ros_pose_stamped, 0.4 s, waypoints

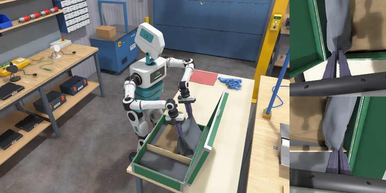R 611 -329 215, 32 8 -94, 91 23 33, 4. L 554 -103 213, 35 -5 -93, -91 -24 -33, 8. Base. Camera 1176 -1301 1319, -56 60 -57, 75 66 -4
right_pose: {position: {x: 0.6107, y: -0.3287, z: 0.2153}, orientation: {x: 0.605, y: 0.778, z: 0.133, w: 0.102}}
right_gripper: {position: 0.0043}
left_pose: {position: {x: 0.5536, y: -0.1031, z: 0.2135}, orientation: {x: -0.770, y: 0.611, z: -0.157, w: 0.090}}
left_gripper: {position: 0.0078}
base: {forward: 0.0000, left: 0.0000, turn_left: 0.000}

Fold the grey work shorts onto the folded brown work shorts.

right_pose: {position: {x: 0.5870, y: -0.3352, z: 0.1923}, orientation: {x: 0.607, y: 0.779, z: 0.126, w: 0.095}}
right_gripper: {position: 0.0026}
left_pose: {position: {x: 0.5308, y: -0.1086, z: 0.1906}, orientation: {x: -0.771, y: 0.613, z: -0.152, w: 0.080}}
left_gripper: {position: 0.0047}
base: {forward: 0.0001, left: 0.0000, turn_left: 0.000}
